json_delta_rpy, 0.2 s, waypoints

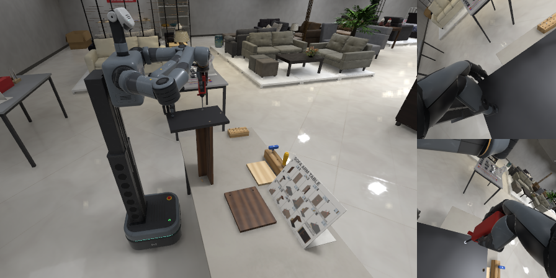R 459 -41 1362, 0 -1 -100, 16 99 -1, 35, tips 15 21 123, 26 72 124, 6 75 124, -14 65 121. L 269 -73 1206, 4 -23 -97, 15 -96 23, 68, tips 17 -6 124, 28 -91 124, 6 -91 125, -17 -91 121. Base. Camera 319 -1262 1799, 12 82 -56, 99 -16 -1

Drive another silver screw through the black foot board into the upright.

{"right": {"position": {"x": 1.8, "y": -1.6, "z": -6.5}, "rotation": {"roll": 0.3, "pitch": 0.4, "yaw": -2.0}, "grip": 0.21, "thumb": {"thumb_x": 16.1, "thumb_y": 47.9, "thumb_z": -22.9}, "index": {"index_x": -2.0, "index_y": -28.0, "index_z": -10.0}, "middle": {"middle_x": 0.0, "middle_y": -19.9, "middle_z": -7.0}, "ring": {"ring_x": -2.0, "ring_y": -1.4, "ring_z": -0.6}}, "left": {"position": {"x": 1.4, "y": -2.1, "z": -0.8}, "rotation": {"roll": -0.1, "pitch": 0.1, "yaw": 0.1}, "grip": 0.70, "thumb": {"thumb_x": 0.1, "thumb_y": 0.6, "thumb_z": 0.0}, "index": {"index_x": 0.0, "index_y": 1.4, "index_z": 0.1}, "middle": {"middle_x": 0.0, "middle_y": 2.5, "middle_z": 0.0}, "ring": {"ring_x": -0.1, "ring_y": 1.0, "ring_z": 0.1}}, "base": {"forward": -0.1, "left": 0.0, "turn_left": 0.0}}
